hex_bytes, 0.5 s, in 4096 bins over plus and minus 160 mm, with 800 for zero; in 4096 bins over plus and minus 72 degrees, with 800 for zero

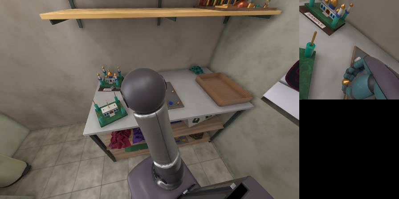R -135 542 560, 1 100 0, -5 0 100, 13, tips 16 32 124, 24 60 125, 6 60 125, -9 41 57, -22 41 52. Base. Camera 1466, 0 71 71, 100 0 0

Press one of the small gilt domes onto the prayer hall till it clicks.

D2A7037767FA809635FFF7FE80F7F68008008008008008007F980E7EF800800800800800800
